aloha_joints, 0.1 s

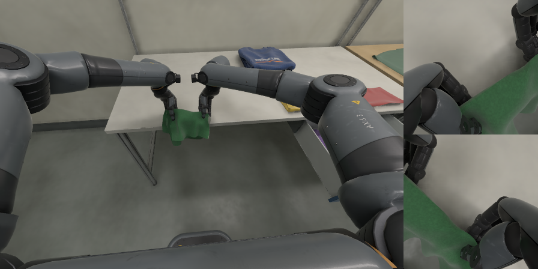R joints 78 39 -80 74 93 -70 45, 625 -58 865, -56 11 -82, 82 16 -54, 1, tips 19 43 122, 25 60 125, 6 60 127, -13 50 121. L joints 97 39 -109 73 118 -55 42, 628 77 865, -56 -12 -82, -83 11 55, 5, tips 14 -32 124, 24 -52 125, 6 -54 126, -13 -47 120. Torso joints 617. Base. Head -5 52. Camera 126 -7 1364, 61 -5 -79, -9 -100 0
[1.687, 0.672, -1.900, 1.281, 2.064, -0.956, 0.728, 0.05, 0.014, -0.032, 0.124, 0.024, -0.052, 0.125, 0.006, -0.054, 0.126, -0.013, -0.047, 0.120, 1.365, 0.678, -1.393, 1.291, 1.632, -1.213, 0.789, 0.01, 0.019, 0.043, 0.122, 0.025, 0.060, 0.125, 0.006, 0.060, 0.127, -0.013, 0.050, 0.121, 0.617, 0.000, 0.000, 0.000, -0.086, 0.909]

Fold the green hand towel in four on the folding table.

[1.643, 0.608, -1.856, 1.133, 2.078, -1.016, 0.659, 0.00, 0.023, -0.076, 0.101, 0.022, -0.024, 0.110, 0.006, -0.038, 0.117, -0.012, -0.043, 0.118, 1.373, 0.598, -1.383, 1.139, 1.648, -1.240, 0.715, 0.00, 0.023, 0.077, 0.101, 0.023, 0.034, 0.113, 0.006, 0.042, 0.118, -0.013, 0.050, 0.121, 0.617, 0.000, 0.000, 0.000, -0.086, 0.908]
